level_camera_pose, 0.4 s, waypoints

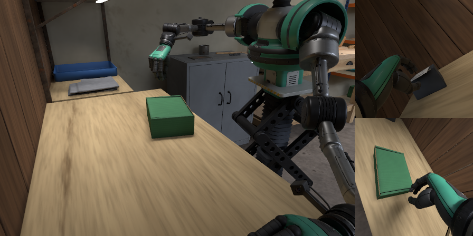R -68 244 1007, -2 100 -3, -49 -4 -87, 12, tips 15 33 125, 23 60 125, 6 60 125, -10 40 66, -21 39 59. L 97 319 200, -78 52 -35, 48 85 22, 32, tips 15 -23 124, 24 -70 125, 6 -71 125, -10 -41 66, -21 -39 59. Base. Camera 1241, 0 40 92, 100 1 0
R483561502498600497451496413012t500500500i500500500m500500500r500500500l500500500 L524580300422552465548585522032t500500500i500500500m500500500r500500500l500500500 B500500500

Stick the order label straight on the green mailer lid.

Rr499500500 L523580299422552465547586521032l500500499
